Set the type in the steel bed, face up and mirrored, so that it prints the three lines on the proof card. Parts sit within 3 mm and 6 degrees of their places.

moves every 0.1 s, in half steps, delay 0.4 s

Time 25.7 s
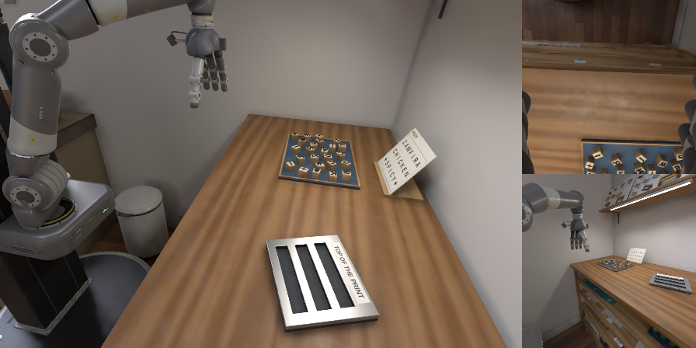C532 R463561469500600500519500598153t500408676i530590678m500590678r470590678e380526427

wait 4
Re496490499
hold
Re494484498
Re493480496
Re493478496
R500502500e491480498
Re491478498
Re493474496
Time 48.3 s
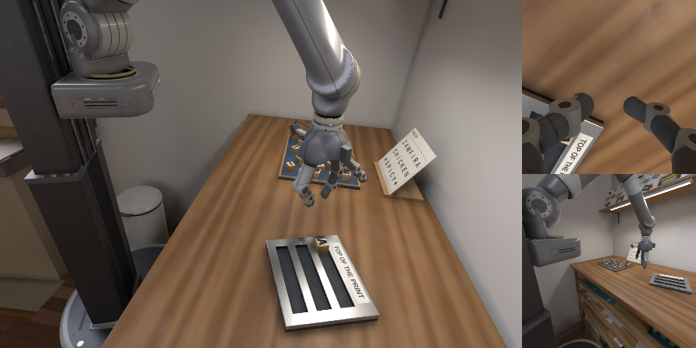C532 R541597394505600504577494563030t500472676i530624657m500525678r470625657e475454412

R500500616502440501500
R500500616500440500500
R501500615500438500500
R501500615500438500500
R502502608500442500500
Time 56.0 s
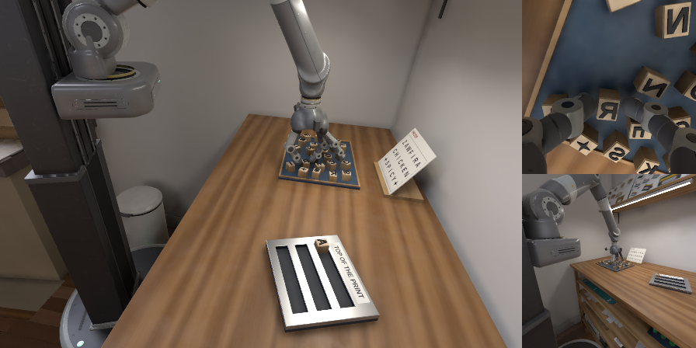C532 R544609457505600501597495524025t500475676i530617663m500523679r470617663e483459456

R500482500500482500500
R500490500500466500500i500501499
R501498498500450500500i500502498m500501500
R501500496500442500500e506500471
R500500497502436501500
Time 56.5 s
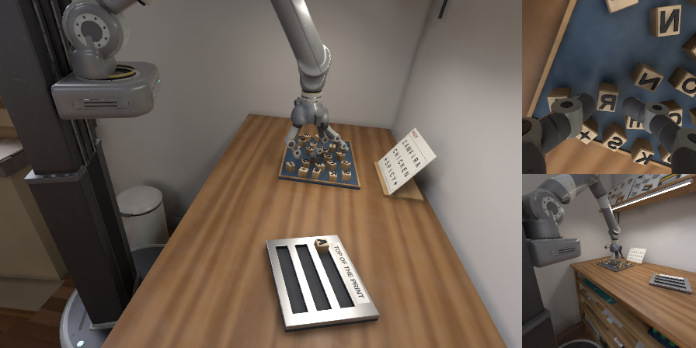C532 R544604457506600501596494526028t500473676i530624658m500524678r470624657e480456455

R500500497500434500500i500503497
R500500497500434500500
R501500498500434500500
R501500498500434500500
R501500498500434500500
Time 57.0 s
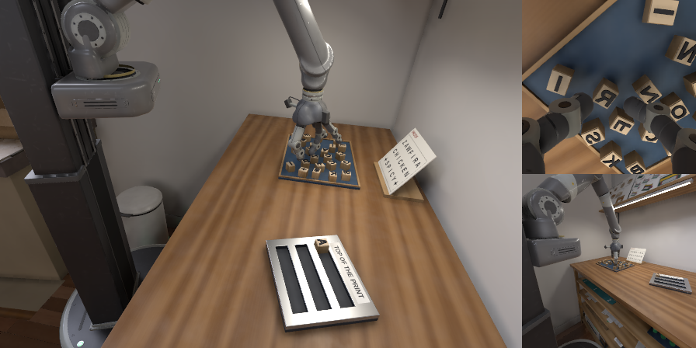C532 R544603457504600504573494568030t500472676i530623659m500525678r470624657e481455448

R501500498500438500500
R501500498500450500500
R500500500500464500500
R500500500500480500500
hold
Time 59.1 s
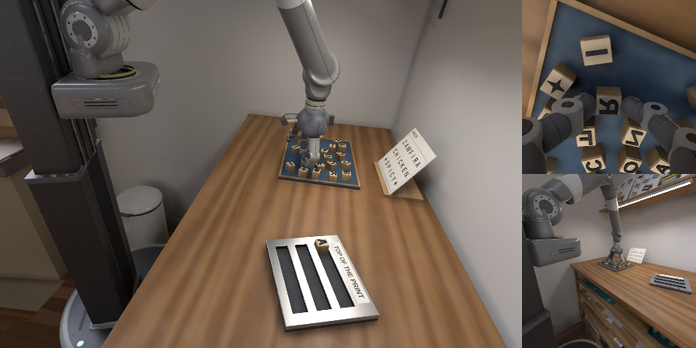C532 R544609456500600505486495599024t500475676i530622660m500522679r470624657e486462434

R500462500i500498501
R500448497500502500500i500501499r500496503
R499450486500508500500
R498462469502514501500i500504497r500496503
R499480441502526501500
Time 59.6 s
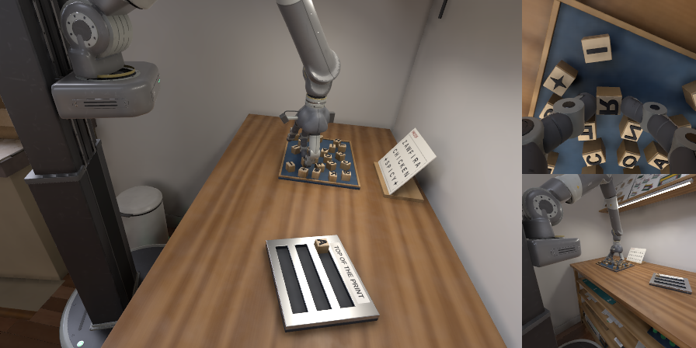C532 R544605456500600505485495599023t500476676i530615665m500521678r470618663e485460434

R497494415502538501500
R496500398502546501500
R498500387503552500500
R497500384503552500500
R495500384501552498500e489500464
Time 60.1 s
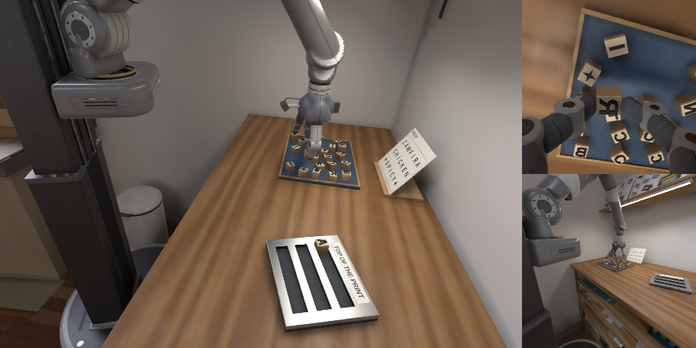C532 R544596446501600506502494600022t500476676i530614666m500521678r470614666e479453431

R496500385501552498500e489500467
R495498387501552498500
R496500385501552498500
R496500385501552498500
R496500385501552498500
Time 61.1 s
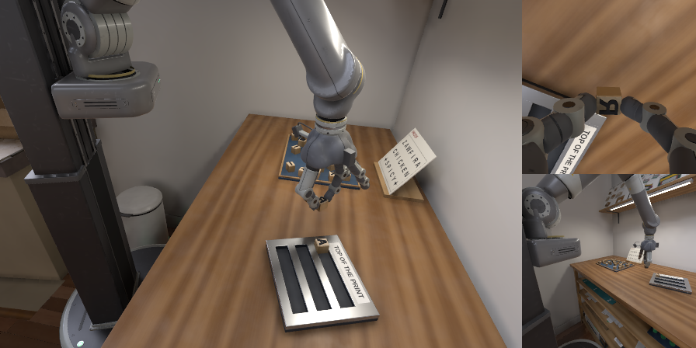C532 R542596383509599506585490551022t500476676i530615665m500521678r470613666e474455408

R499518465498516499500
R502518489
R500514500
R499506502500500500500
R500502500
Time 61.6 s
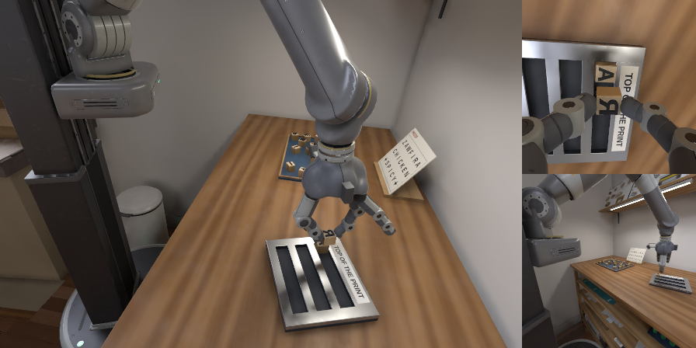C532 R541598359512599502598488516022t500476676i530615665m500521678r470613666e474460400

hold
hold
hold
R499510502
R499520502
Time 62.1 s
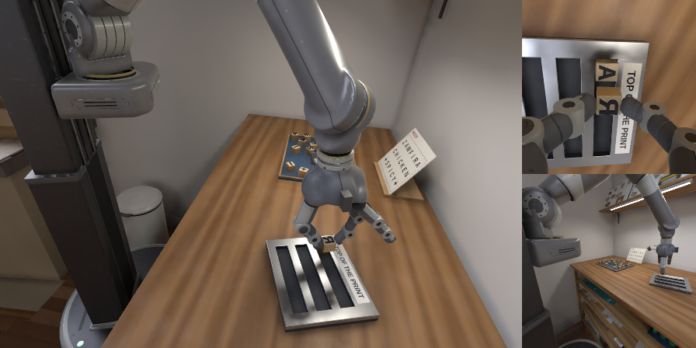C532 R541600358512599502598488515022t500476676i530615665m500521678r470613666e475463398

R500522500
R500518500
R499512502
R499508502
R499506502
R499506502
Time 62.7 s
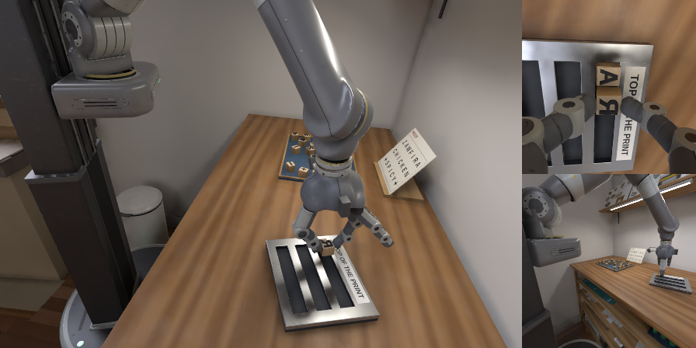C532 R541604358512599502598488515022t500476676i530615665m500521678r470613666e476465397

R500506503499498504500
R503506503498498511500
R503504503
hold
hold
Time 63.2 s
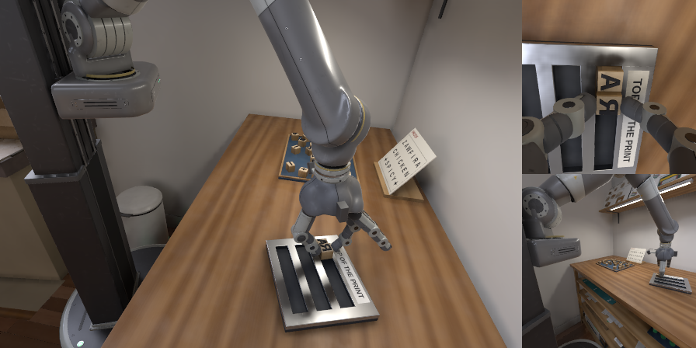C532 R541606359512599502598488515022t500476676i530615665m500521678r470613666e477466397

hold
Ri500501499m500496499r500499500
Rt500501500i500501500m500499500
Rt500499500m500501500r500501500
R500500500t500498500i500501499m500502500
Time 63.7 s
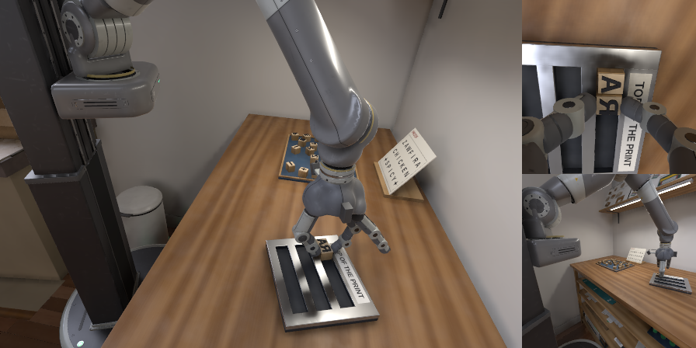C532 R541607359507600501598493516022t500476676i530615665m500521678r470613666e480468399

Rt500497500m500503500
hold
Ri500502499m500501500r500502498
Ri500506496r500506495
Ri500507494r500508493
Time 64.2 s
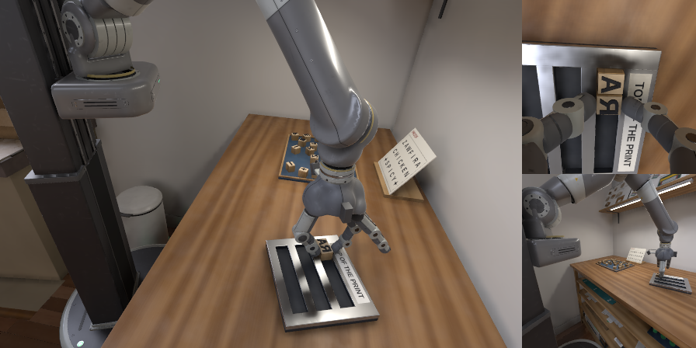C532 R541607359507600501598493516025t500475676i530614665m500523679r470614666e480468399

R500492500t500500499i500506495r500508493
R500484500i500505496r500506495
R500468500
R500456503t500499500m500501499
R503458515500498500500i500503497
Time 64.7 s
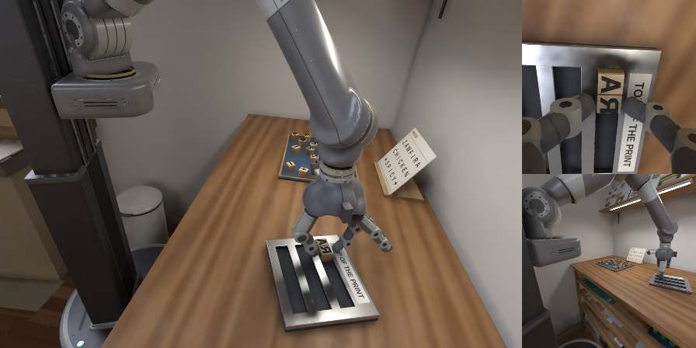C532 R541607359507600501598493516029t500473677i530620662m500525679r470618662e480468399

R508468531500492500500
R516484561500484503500i500503497
R523494589500476503500
R529500610500472500500i500504496
R530500616500470500500
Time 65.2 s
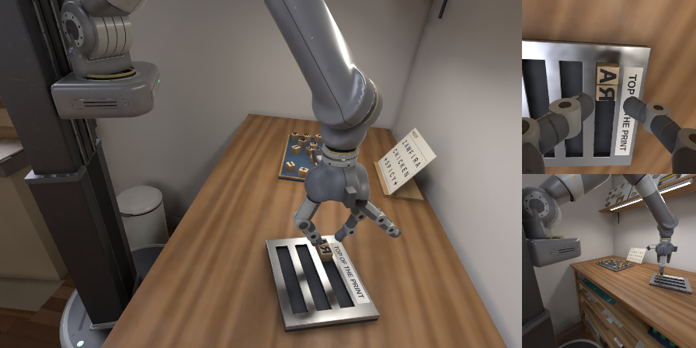C532 R541599360508600501598492517030t500473676i530622659m500525678r470624657e477462401

R530498618500468500500
R528500620499468502500
R528500620499470502500
R531500620500470500500
R531500617500468500500
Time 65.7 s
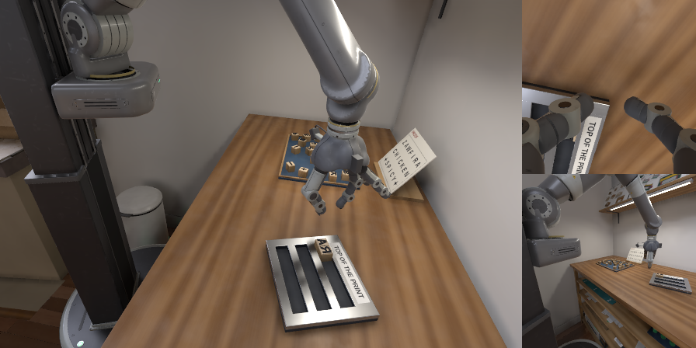C532 R548597385507600503592493539030t500472676i530622659m500526678r470624657e479458412

R530500618502468501500e517510554
R530500621502468501500
R531500620500470500500
R531500617500470500500
R530500618500468500500
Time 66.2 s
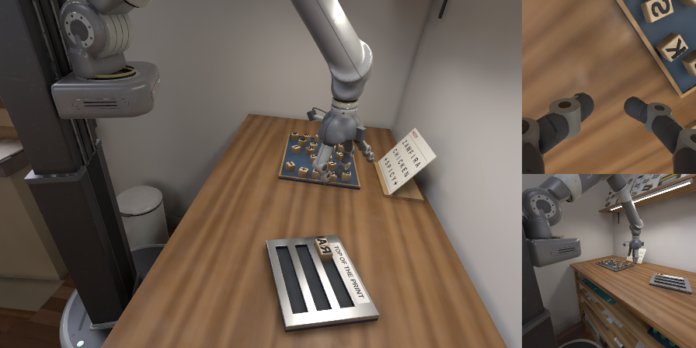C532 R556597419505600503576494565030t500472676i530622659m500526678r470624657e483458426

R530500618501468498500
R528500620501470498500
R528500617500470500500
R529502610500470500500
R523510589500476500500
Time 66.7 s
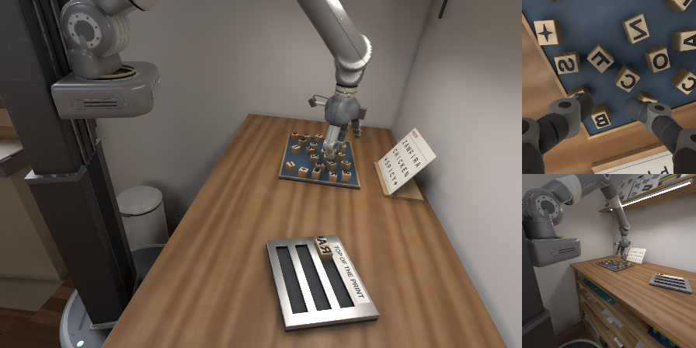C532 R565597452503600504553495585030t500472676i530622659m500526678r470624657e488464442

R516516564501484498500
R508522536501492498500
R504522514501496498500
R502518501
R501508498
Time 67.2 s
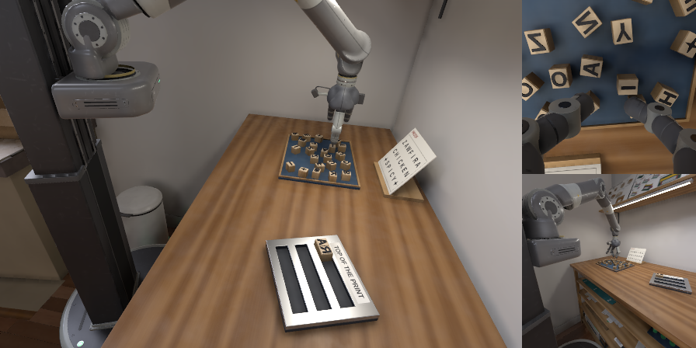C532 R572598483501600505527495596030t500472676i530622659m500526678r470624657e493474455

R498504499
hold
R500500500
hold
R500502500
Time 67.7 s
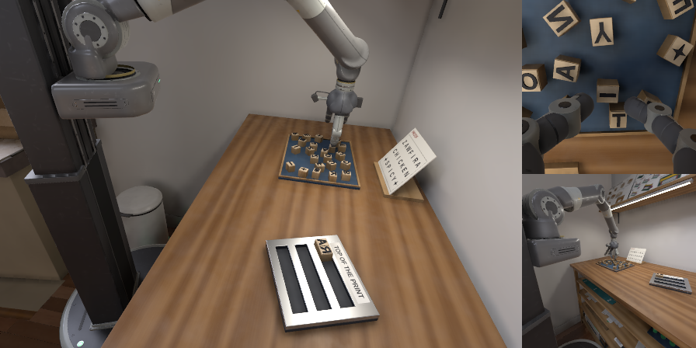C532 R573602488501600505523494597030t500472676i530622659m500526678r470624657e494479457

R500510500
R500520500
R500524500
R500520500
R500514500
R500510500t500504500i500503497m500497500
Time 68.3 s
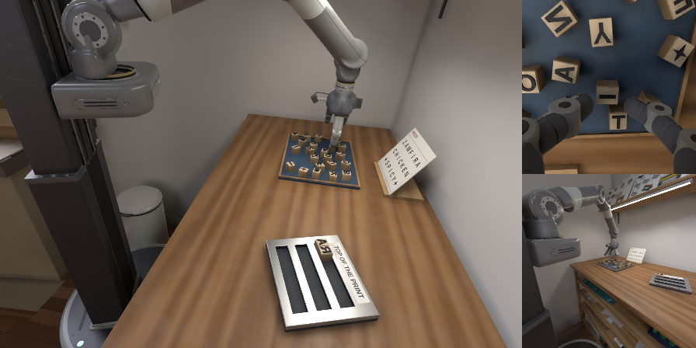C532 R573604488501600506523494597030t500472676i530622659m500526678r470624657e495480457

Rt500505500m500496500
hold
Rt500505500i500503497m500496500
Rt500501500m500498500
Rt500502499i500501499m500496499r500497503
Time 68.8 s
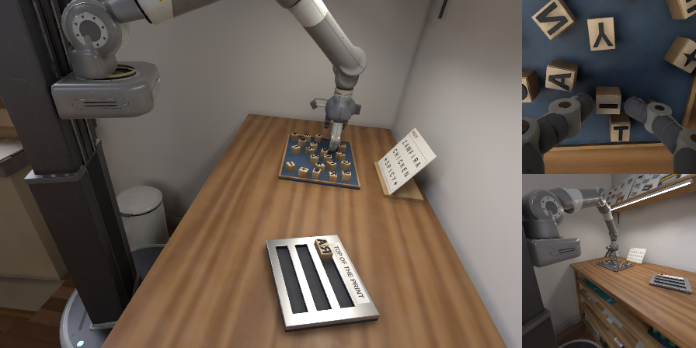C532 R573609488501600505523494597030t500473676i530622660m500525678r470624657e496483458

R498498499i500499501r500495504
R498490499t500504499i500498502m500494498r500494505
R500480500i500498501r500495504
R500464500i500498501r500494505
R500450497500502500500i500499501r500494504
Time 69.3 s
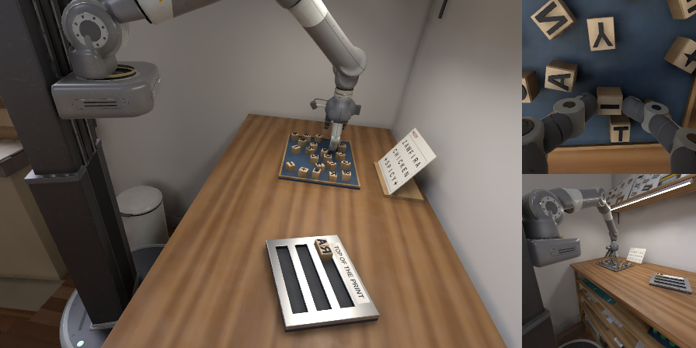C532 R573609488501600506523494597024t500476676i530620661m500523678r470623658e496483458

R497448485500504500500i500495504r500496503
R492460467499508502500
R484480436500516500500i500499501r500497502
R478494407501524498500i500501499r500497501
R472498386502528501500
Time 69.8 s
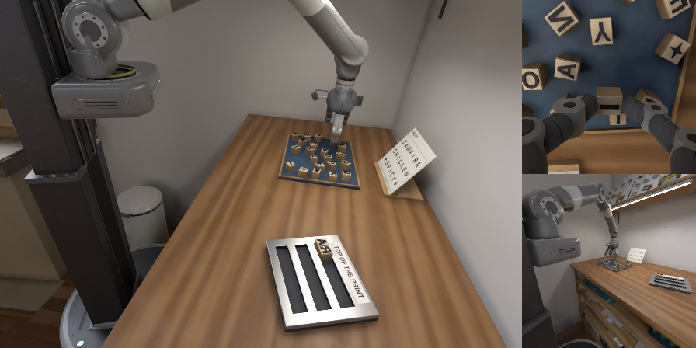C532 R573599487502600506524494597023t500477676i530618663m500522678r470614666e494478457

R473498376502530501500i500501499r500499500
R471500374503532500500i500499501
R470502376503532500500
R471500374500532500500
R471500374500532500500i500502499
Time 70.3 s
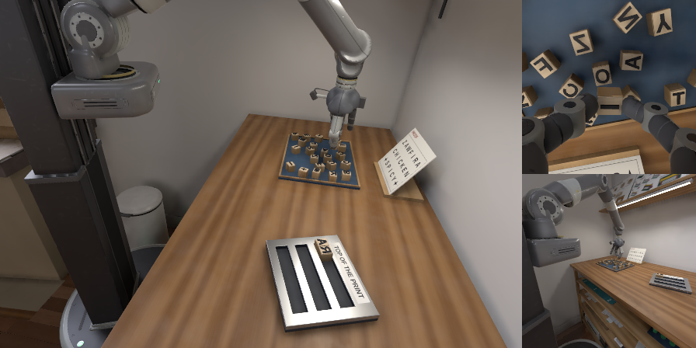C532 R568595464503600506543494590023t500477676i530615665m500522678r470610667e489467447

R470500376500530500500
R470500373501532498500
R471498374501532498500
R470500376500530500500
R470500376500530500500e485498453
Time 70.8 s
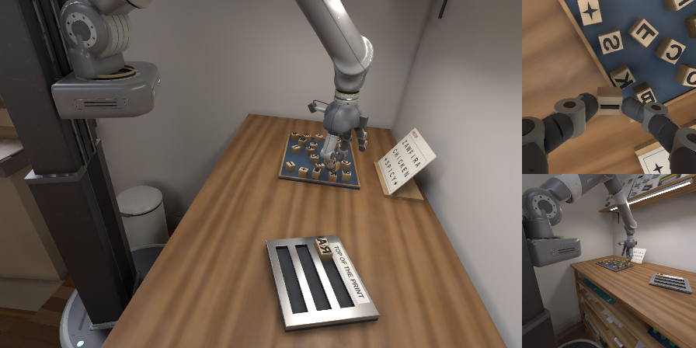C532 R560596429506600506568492573023t500477676i530615666m500522678r470610667e484460430

R470500376501532498500e485502453
R471500374500532497500
R471500374500532497500
R470500379501530498500
R472502386500528500500
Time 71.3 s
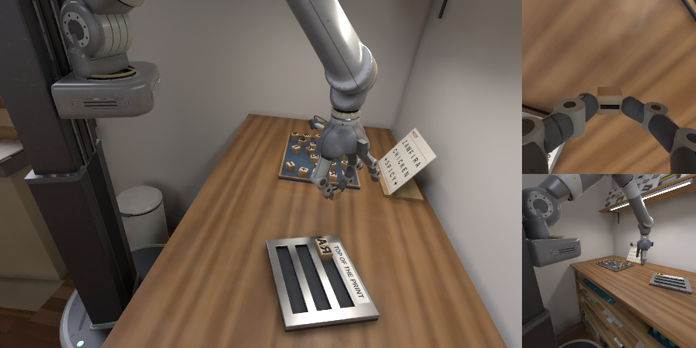C532 R551595394509600505587490549023t500477676i530615665m500522678r470610667e479458415

R478508407498524499500
R484514433498518499500
R492518464498510499500
R497518485
R500514497
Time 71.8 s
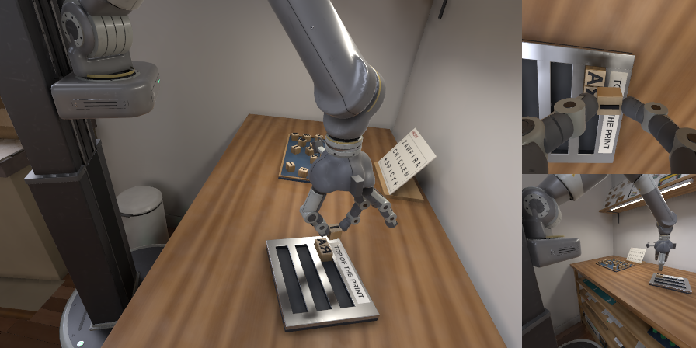C532 R543596360511599503597488521023t500477676i530615665m500522678r470610667e475461401

R500506500
hold
hold
R502500501
hold
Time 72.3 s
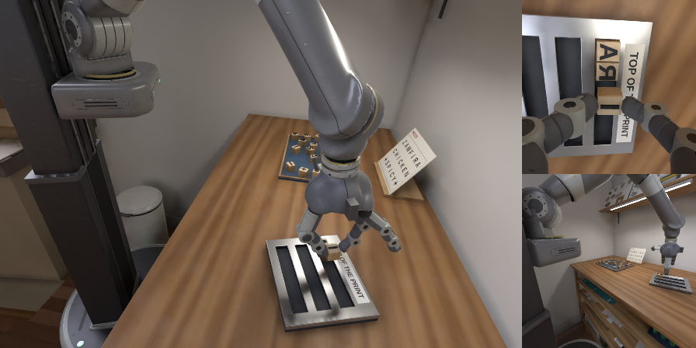C532 R542600353512599502598488515023t500477676i530615665m500522678r470610667e475465396

R500502500
R497510500
R497518500
R499522502
R500518500
R500512500
R499508502
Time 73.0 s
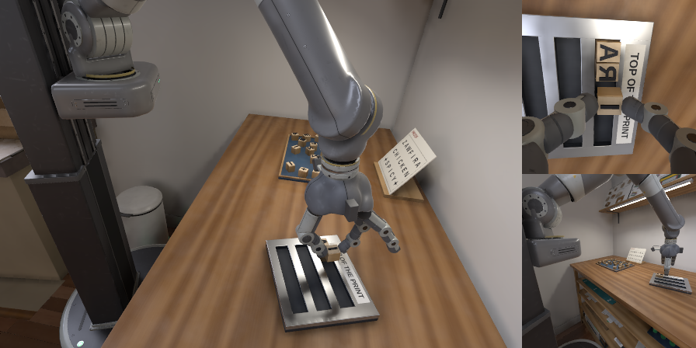C532 R542601353512599501598488515023t500477676i530615665m500522678r470610667e476465396

R497506503
R497506503
R500506503500502506500
R503508503499502510500
R503506503499500507500
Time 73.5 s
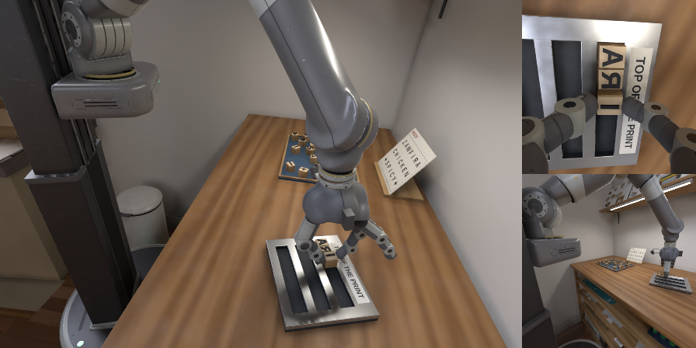C532 R541606353512599501598488515023t500477676i530615665m500522678r470610667e477468395

hold
hold
Rt500502499i500501499m500496499
Rt500501500m500499500
Rt500499500i500501500m500501500
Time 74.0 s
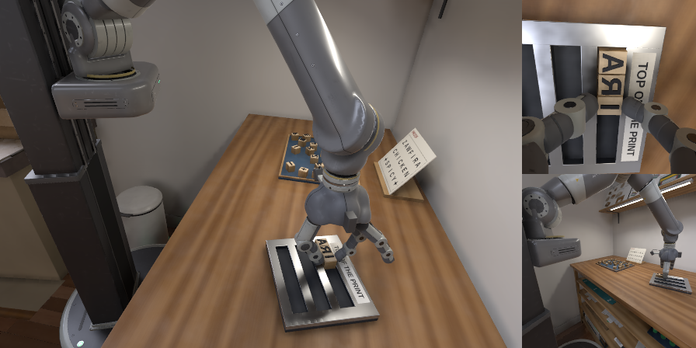C532 R542608354507600501599493514023t500477676i530615665m500523678r470610667e480470396

Rt500498500i500501499m500502500
Rt500498500m500502500
Rt500498500i500501499
R500498500t500498500i500503498r500503498
R500492500i500506495m500499500r500509494
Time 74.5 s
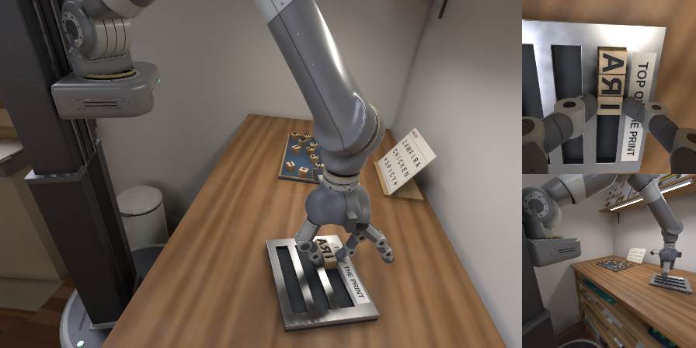C532 R542608354507600501599492515024t500476676i530613667m500523678r470610667e480470396

R500484500i500507494m500499500r500511492
R500468500i500506495
R500456503500498500500t500498500i500505496m500502500r500507495
R501458511499490502500i500505496
R503468524499480502500i500504496r500503498
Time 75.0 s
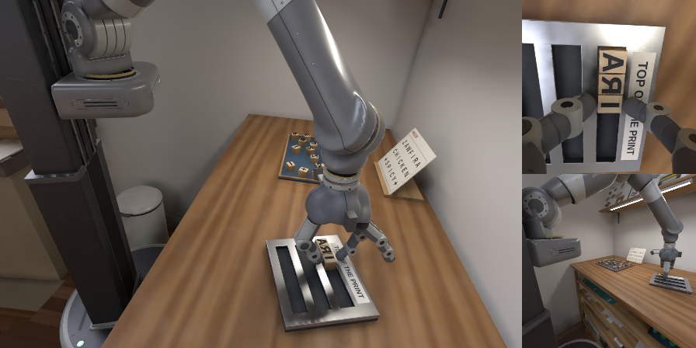C532 R542607354507600501599492515028t500474676i530618663m500525678r470613666e479470396

R505484546502462501500
R509494566502446501500i500503497
R511500579500434500500i500505496
R513500588500428500500i500503497
R512500590499426502500i500503497
